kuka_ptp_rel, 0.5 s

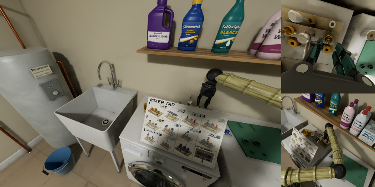R joints 111 76 73 103 -85 -92 -122, 668 -541 992, 0 0 -100, -52 -85 0, 40. Torso joints 609. Base. Camera 138 -10 1476, 83 -9 -56, -11 -99 0

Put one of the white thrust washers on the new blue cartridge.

PTP_REL {A1 -0.55, A2 -1.24, A3 1.04, A4 -3.06, A5 0.58, A6 -0.42, A7 43.29}
SET_torso({t1 1.5})
